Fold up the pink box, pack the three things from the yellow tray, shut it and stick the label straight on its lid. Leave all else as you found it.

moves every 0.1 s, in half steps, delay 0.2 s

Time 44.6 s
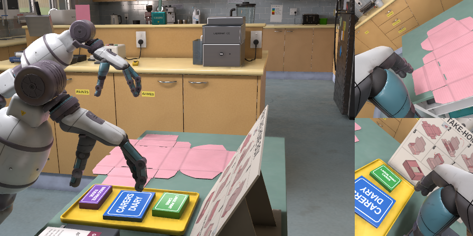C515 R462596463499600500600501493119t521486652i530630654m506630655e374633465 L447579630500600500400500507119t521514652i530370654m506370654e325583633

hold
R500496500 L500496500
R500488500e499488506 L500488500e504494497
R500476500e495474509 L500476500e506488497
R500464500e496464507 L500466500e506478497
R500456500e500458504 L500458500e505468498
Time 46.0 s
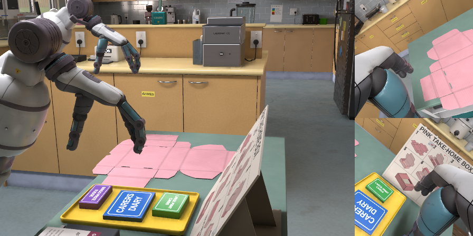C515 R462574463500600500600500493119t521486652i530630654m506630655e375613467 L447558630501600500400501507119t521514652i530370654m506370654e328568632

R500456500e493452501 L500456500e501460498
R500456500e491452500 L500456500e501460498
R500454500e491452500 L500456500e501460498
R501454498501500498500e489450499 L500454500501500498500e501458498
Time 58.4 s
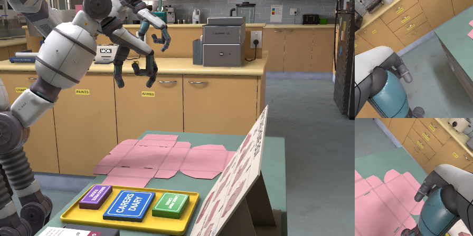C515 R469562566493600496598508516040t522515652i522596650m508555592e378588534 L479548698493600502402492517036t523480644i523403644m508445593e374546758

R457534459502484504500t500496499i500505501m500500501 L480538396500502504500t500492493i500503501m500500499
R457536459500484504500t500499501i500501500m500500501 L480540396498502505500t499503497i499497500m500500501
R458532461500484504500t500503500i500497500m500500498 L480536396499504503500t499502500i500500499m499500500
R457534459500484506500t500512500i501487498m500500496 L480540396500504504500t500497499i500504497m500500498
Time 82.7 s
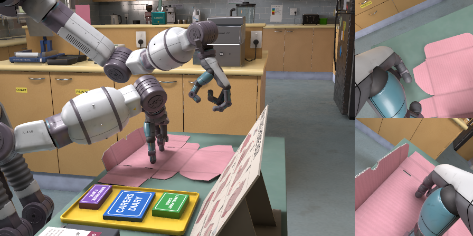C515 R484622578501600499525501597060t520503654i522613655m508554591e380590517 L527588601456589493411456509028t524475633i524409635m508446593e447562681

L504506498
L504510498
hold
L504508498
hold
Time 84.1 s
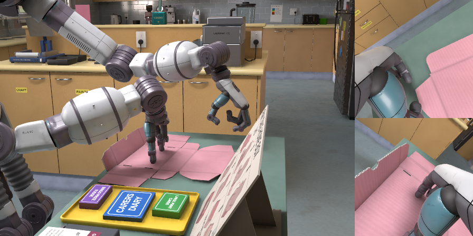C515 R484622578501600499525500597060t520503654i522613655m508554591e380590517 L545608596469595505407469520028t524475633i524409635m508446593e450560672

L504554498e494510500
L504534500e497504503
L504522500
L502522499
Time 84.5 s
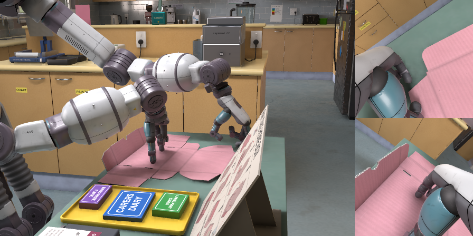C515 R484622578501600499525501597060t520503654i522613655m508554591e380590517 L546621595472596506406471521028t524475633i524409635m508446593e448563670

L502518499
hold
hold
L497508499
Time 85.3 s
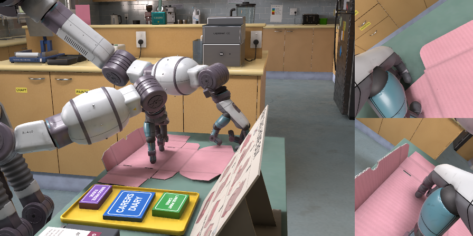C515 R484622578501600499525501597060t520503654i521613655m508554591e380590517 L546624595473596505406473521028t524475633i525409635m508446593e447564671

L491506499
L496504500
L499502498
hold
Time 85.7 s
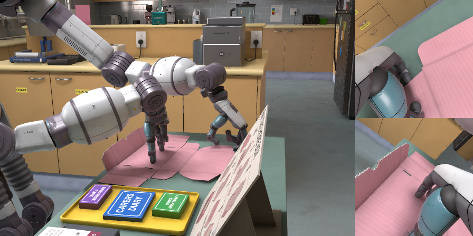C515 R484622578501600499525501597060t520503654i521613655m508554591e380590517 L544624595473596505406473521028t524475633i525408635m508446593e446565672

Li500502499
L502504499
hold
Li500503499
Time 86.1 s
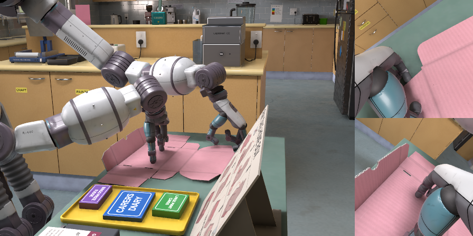C515 R484622578501600499525500597060t520503654i522613655m508554591e380590517 L543623595473596506406472521029t524475633i524407636m508446593e446565672

L500504500
L497504499
L497506499
L497506499i500504499
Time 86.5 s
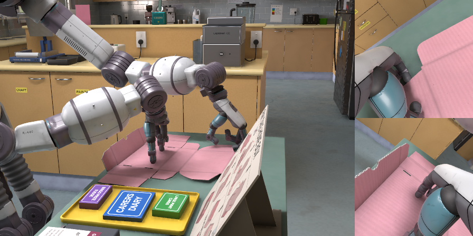C515 R484622578501600499525500597060t520503654i522613655m508554591e380590517 L543623595473596506406472521029t525475633i524407635m508446593e446565672

hold
Li501505499
Li501506499
L500502500497500503500
L502498499493498505500i501507499
L503498501486496508500
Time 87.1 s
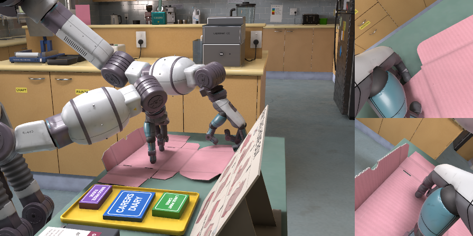C515 R484622578500600499525500597060t520503654i522613655m508554591e380590517 L543623595473596505406472521029t525475633i524406635m508446593e446565672

L502500504477494512500
L500504506470490512500
L500506506470490512500i501506500
L500506504475484513500
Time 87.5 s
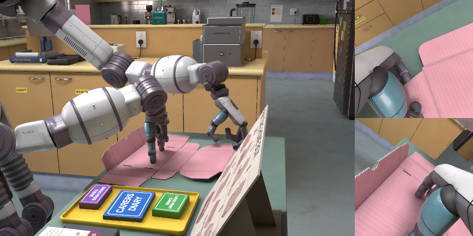C515 R484622578501600499525500597060t520503654i522613655m508554591e380590517 L543621595467594492407469521028t525475633i525408635m508446593e445565673

L498504501481474512500
L497502497489468511500i500506499
L496500495496464510500
L495500493499462509500
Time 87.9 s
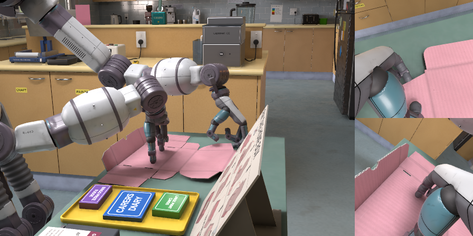C515 R484622578500600499525500597060t520503654i522613655m508554591e380590517 L543621595462589473407465515028t524475633i525408636m508446593e442569675

L495500493501462508500
L495494493501470508500
L497486497500480511500i500504499
L502474499498490512500i500502499
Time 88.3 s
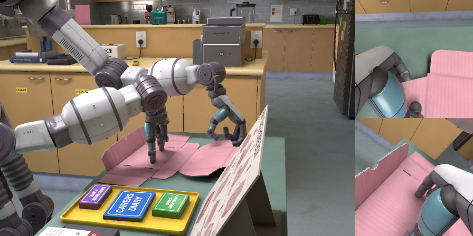C515 R484622578500600499525500597060t520503654i522613655m508554591e380590517 L542620593466586462409460491027t524475633i525410635m508446593e439572673

L502470499498496512500i500500499e518484501
L498464501500502511500
L495454504503506507500i500498499
L490446506507512506500
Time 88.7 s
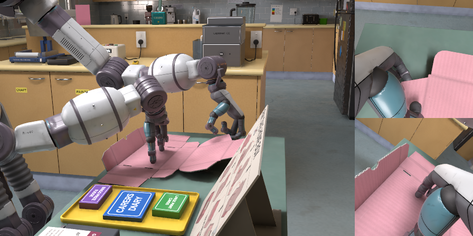C515 R484622578501600499525500597060t520503654i522613655m508554591e380590517 L540613593462582458414452483026t524475633i525412635m508446593e440571672

L482442510512520504500i500499500
L480448510513524501500i500499500
L480462508511522500500
L482474508508520499500
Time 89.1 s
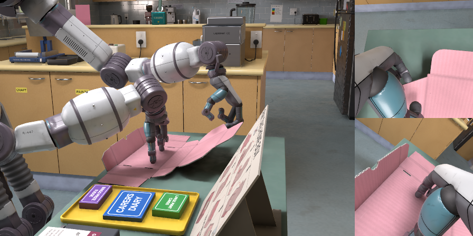C515 R484622578501600499525500597060t520503654i522613655m508554591e380590517 L537601595456584467414451489028t524475633i525409635m508446593e444567674

L482474510508520499500i500502500
L482474508510520498500
L482478508509518496500
L482480508507518497500i500503500
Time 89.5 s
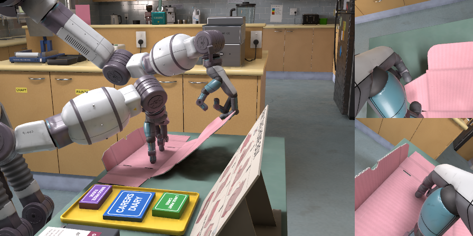C515 R484622578501600499525500597060t520503654i522613655m508554591e380590517 L532594598454586480412453499029t524475633i525407635m508446593e446564677

L480482508507518497500
L485488506506514498500
hold
L502502499501502502500i500503499
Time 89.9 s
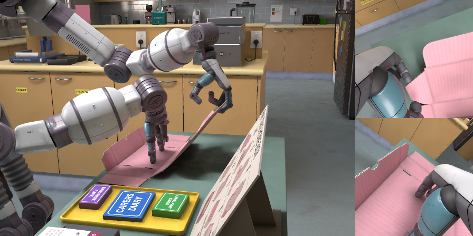C515 R484622578501600499525500597060t520503654i522613655m508554591e380590517 L528589600455589490411456507028t524475633i524408635m508446593e447562681

hold
hold
L515516494501506497500
L531536491504518494500
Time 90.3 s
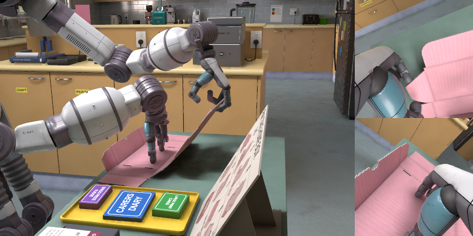C515 R484622578501600499525500597060t520503654i522613655m508554591e380590517 L527588601455589492411456509028t524475633i525409635m508446593e447562682

L543552489505524491500
L548560486505524491500
L551558487503524492500
Ri500504500 L553550491500524496500i500501500
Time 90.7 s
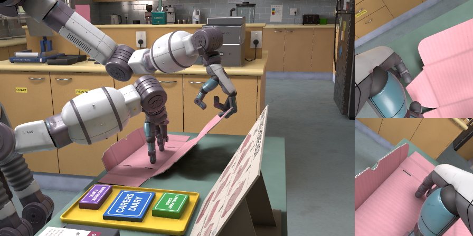C515 R484622578501600499525500597060t520503654i522613655m508554591e380590517 L533595599459591500411460519028t524475633i525409634m508446593e449560680

R502530495501506502500i500505500 L552542495499526498500t500501500i499499500
R511520495501514502500t502494499i500506499m500500501 L544540497500528500500
R519510499501518502500t501493499i499506499m500500502 L534538499501532502500i500498500
R521500498500520500500t501497499i499502499 L524538501502534504500
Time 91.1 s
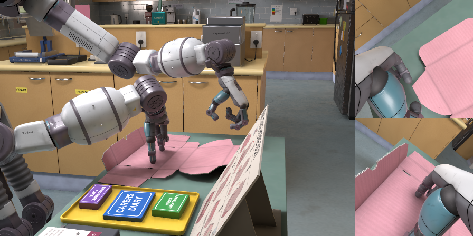C515 R484622578500600499527501596063t520502654i522616655m508554591e379591517 L543605598461592508415461536028t524476633i525410635m508446593e453557674

R510486492503522501500t499502500i499496500 L518534501502534504500i500499500
R493472479507524501500t500507500i500492500 L513538501502534504500
R479476465510528502500t500505500 L509538501502532504500
R474492459510532504500t500504500i500494500 L506542500502530504500
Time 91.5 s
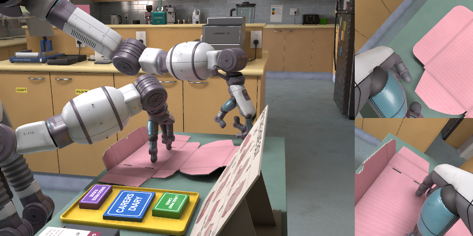C515 R488620577499600500539501592068t521498653i521618654m508554593e379592519 L548611599461591518426458553029t524476633i525408635m508446593e457552668

R473502457511534506500t500504500i500495500 L503540501502520504500
R476504458511536506500t500501500i500498500e440514508 L496536502501510502500
R476504458511536506500t500516500i501484500m500500498e440514512 L494528502
R475504461509536507500t500501500i500499500m500501500e443514513
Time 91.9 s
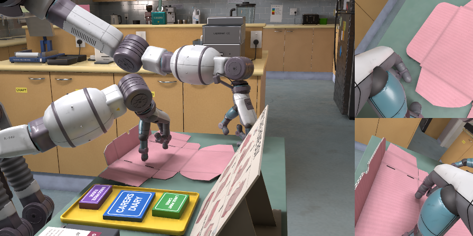C515 R483616570497600508559495580058t521504653i521610654m508554593e368594517 L550618599463589526440456567029t524476633i525408635m508446593e460548660

R475502461509536507500t500504500i500496500m501500500e444512512
R474504459511534506500t500495500i500508500m500500501e443510515
R476504458511534506500i500504500
R477504460509536507500
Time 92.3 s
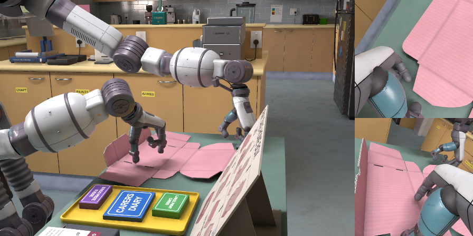C515 R478616560496598518581493558049t522510654i522604655m509555593e356597520 L550621599464589527441456567029t524476633i525408635m508446593e460549660

R475504461509536507500
R475502461511534506500
R474502459511534506500 L498504501
R476504458509536507500e456508536
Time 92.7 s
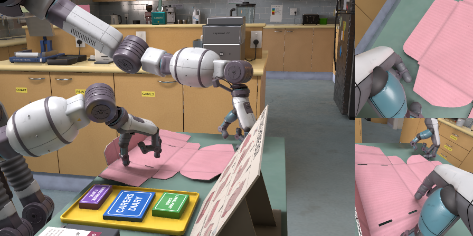C515 R473616552497596527594493534053t522508654i522608655m508554593e345598524 L549621599464589527441456567029t524476633i525408635m508446593e459549660

R474504459509536507500e459506537
R474502459509534507500e454498504
R474502459509534507500e450492490
R473504457510536504500e454496510
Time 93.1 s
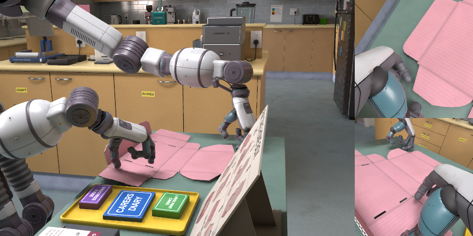C515 R468616544501594535599495511053t522508654i522608655m508554593e335600531 L549622599464589527441456567029t524476633i525408635m508446593e459549660

R478516464509530505500e460498514
R484536476506520504500e463494489
R493538488503510501500e472492479
R496534495
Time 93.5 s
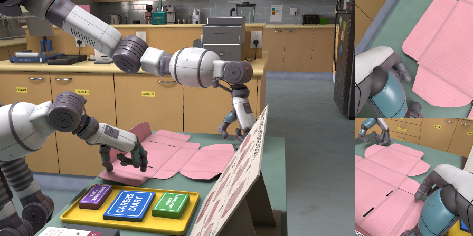C515 R463618535507591541599500484053t522508654i522608655m508554593e326599531 L549621599464589527441456567029t524476633i525408635m508446593e459549660

R502522499
R499530503
R500532504t496501500
Ri499501500
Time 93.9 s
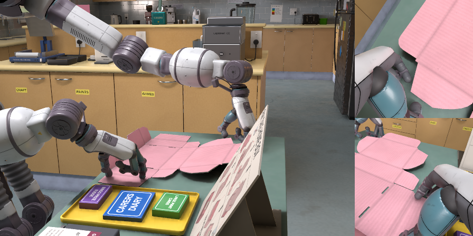C515 R462622533507591542598501481054t524507654i522608655m508554593e323598528 L549621599464589527441456567029t524476633i525408635m508446593e459549660

Rt494502499
Rt493502499i498501500
Li500499501
Rt492503500 L497500499
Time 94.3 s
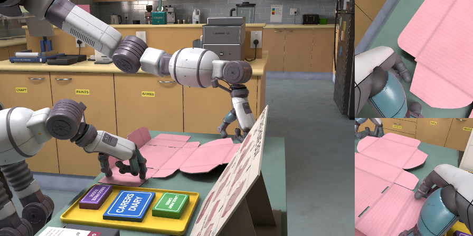C515 R462622533507591542598500482054t525507653i522608655m508554593e323598528 L549622599464589527441456567029t524476633i525408635m508446593e459549660

Rt491503500 L488502498
Ri498501500 L481502497
Rt490503500 L480500498
L481498497e492508523
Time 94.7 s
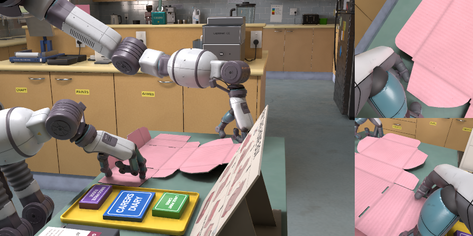C515 R462622533508591542598500481054t525507653i522608654m508554593e323598528 L547622599464589527441456568030t524476633i524407635m508446593e458551662

Rt489504500 L481496497e492506523
L481486495500500500500
Rt490506501 L484474494497502499500
L489458494496502495500t500496500i501504500
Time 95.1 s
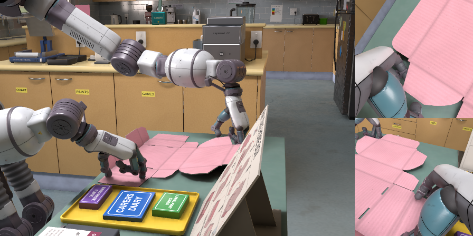C515 R462622534507591542598501481055t522505653i521607655m508554593e323598528 L543620600464589527440456567030t524476633i525407636m508446592e457553666

Ri498503500 L488450498495502493500t500497500i500503499m501500500
Rt491506500 L482442503495500493500t500490498i501510497m500500497
L475434508493500494500t501483495i502517494m500501496
L467432514491500495500t501483495i503517494m500501496
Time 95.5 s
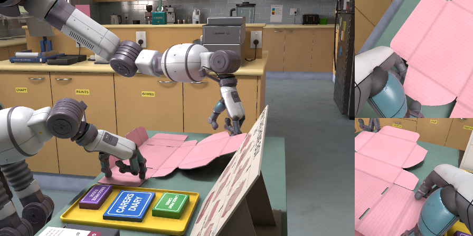C515 R462621534506591542598502482054t522507654i521608655m508554593e324598527 L540611600467592524439461569026t524473633i525410635m509446593e455555673

Rt491506499 L458436518491500495500t499506501i499495502m500500503
L448440520491500493500i498486505
L440446523491500493500t499514504i497484505m500500503
Rt491506499 L435456525492500497500t500505502i499491502m500499502
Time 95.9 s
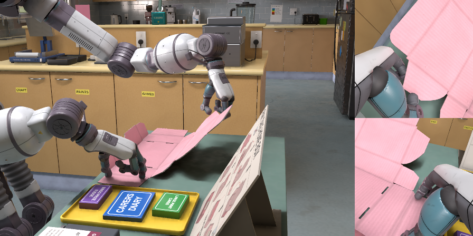C515 R462621534506591542598502482054t522507654i521608655m508554593e323598527 L533598603472594519437467571005t525460629i527423631m509447589e450557685

Ri498503500 L433464526495500498500m500500501
Rt491506499 L428472526496500500500i500501500
L427480526i500503500
Rt491507499 L425490527i501505500m500500499
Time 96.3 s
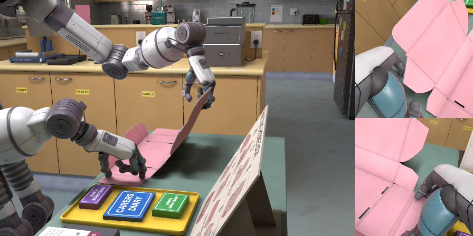C515 R462621534507591542598501482054t521507653i521608655m508554593e323598528 L517587609478597513435476572028t524473634i524404637m509446593e442561699

L425498527i501505499
Ri499504499 L425508529i501505499
L427516528i501505498
Rt491508500 L427526526
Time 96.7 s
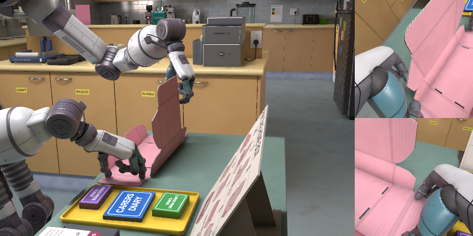C515 R462621534507591542598501481054t521507653i521608655m508554593e323598528 L500584615478597512435477573026t524473634i524408636m509446593e432564710

L428534526i501504499
L434542523i500503499
L438550522
L447552518
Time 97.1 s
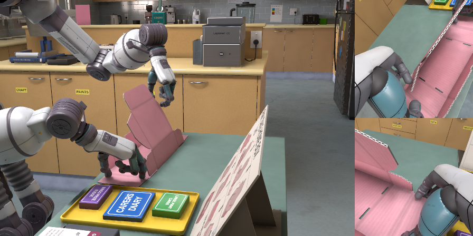C515 R462621534507591542598501481054t521507653i521608654m508554593e323598528 L483590621478597512436476573023t524472634i525412635m509446593e421567721

L457550516
L473534509
L493516503i500500501
Rt491508499i498502499 L520490492i500499501
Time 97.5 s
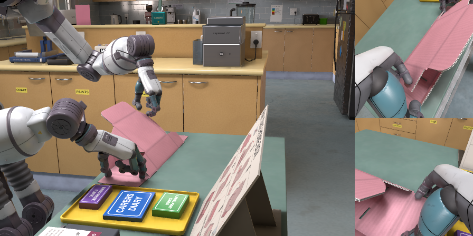C515 R462621534506591542598502481054t521507653i522609654m508554593e323598528 L472600625477597512436476573023t524472634i525413634m509446593e409568729

L549466482
Ri498502500 L567452474i500498500
L575450471
L579456467
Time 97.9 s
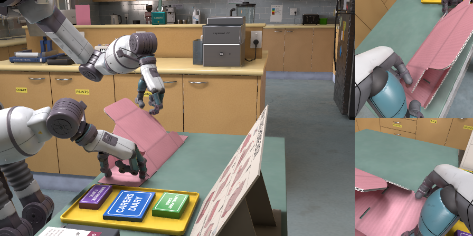C515 R462622534506591542598502482054t521507653i521609654m508554593e323598528 L477595624477597512436476573023t524472634i525413635m509446593e411568727

L587464466
Ri499502500 L593476463
Rt492509500 L597488462
L599502467i499500501
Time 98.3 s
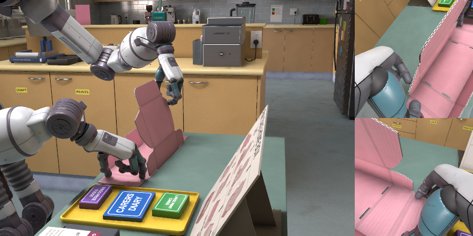C515 R462621534507591542598501481054t521507653i521609654m508554593e323598528 L492587618477597512436476573024t524472634i525411635m509446593e426565717

L602510479
Rt491509500 L596518506499504498500
L584526541495508498500i500500499
Ri498502500 L563532558490516498500t500503500i500497499
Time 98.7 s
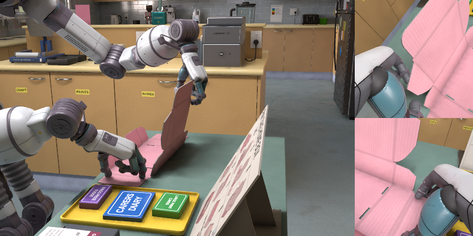C515 R462621534507591542598501481054t521507653i522608655m508554593e323598528 L515585612476596512436475573024t524472634i525411636m509446593e438562704

L540532555484526498500t498507505i498493504
L525532544482532499500t496509510i498494508
L518532534480532500500t498507508i499496507
Rt492509500 L517530530480532500500i499497505
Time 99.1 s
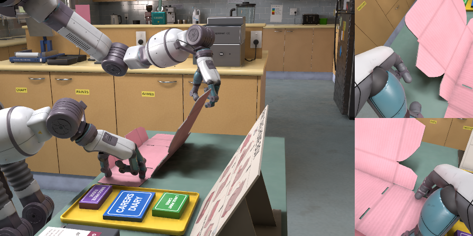C515 R462621534507591542598501481054t521507653i521608655m508554593e323598528 L526591623478597507448482584031t523477636i524406638m509446593e440559706

L515532531481532501500
L515532531481532501500t500500501
L514532529481532501500t500500501
L514530529481534501500
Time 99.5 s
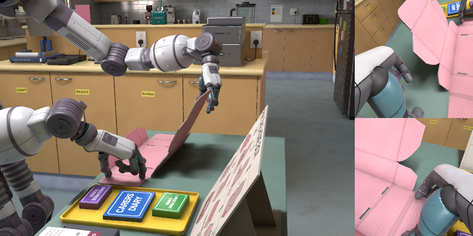C515 R462621534506591542598502481054t521508654i521608655m508554593e323598528 L529597630479598498470496595038t522482643i523402644m509446593e439559708

L514530529483534501500
L516530528483532501500
L517530530483532501500
L517530530481534501500
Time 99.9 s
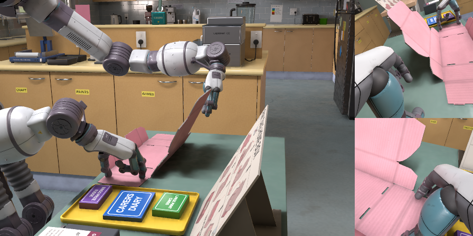C515 R462621534506591542598502482054t521508654i521608655m508554593e323598528 L530602635478597490492509599038t522482644i522402645m509446593e441558705

Ri499501499 L517532530483534501500
L513526521489524500500
Rt493509499 L508512508496510500500
hold
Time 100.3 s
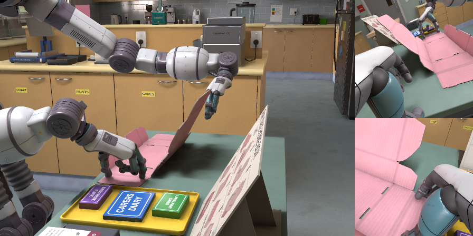C515 R462621534506591542598502482054t521508654i521608654m508554593e323598528 L533608642474595480518525595038t522482644i522402645m509446593e449554698

Rt493510499
hold
Ri498500501
Lt501500500i500499500
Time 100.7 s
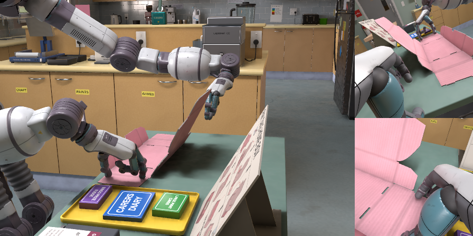C515 R462622534506591542598502482054t521508653i522609654m508554593e324598528 L533608643474594480520526594038t522482644i522402645m509446593e450553696

Lt522490502i500488501m499500510
Lt553467496i503463501m498483542
Rt494510500 Lt566442480i506435485m497427561
Lt549424460i513438476m498374528
Lt508421452i511460476m500387496
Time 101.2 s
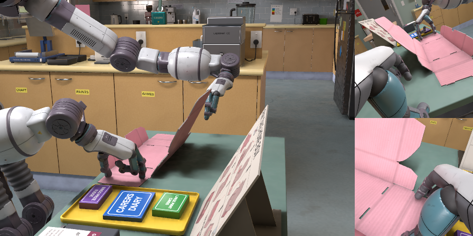C515 R462621534507591542598501481054t521507653i521608655m508554593e323598528 L533608643474595480520525595036t544473646i523388647m508446607e450553696

Lt484443464i509484487
Lt481470480i504494494m501485489
Lt488493498i503503504m500511508
Lt492508512i503513512m500572523
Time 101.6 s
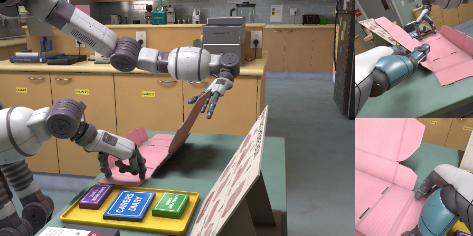C515 R462621534507591542598501482054t522507653i521608655m508554593e323598528 L533608643474595480520525595041t588383596i535326622m506320635e450553696

Lt485519522i503529523m501622489
Rt495511500 Lt474526521i502533523m501613439
Lt475520512i501525515m503563430
Ri499501499 Lt483511505i500514507
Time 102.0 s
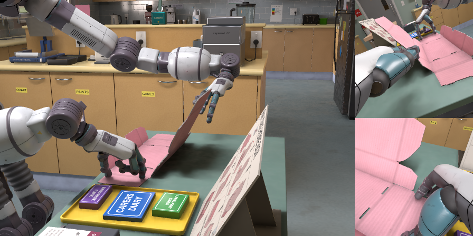C515 R462621534507591542598501482054t522507653i521608655m508554593e323598528 L533609643474595480520525595000t571383604i539337634m505389655e450553696

Lt491504501
Lt498503501m500499493
L500512496
Ri498500500 L493536488501500502500
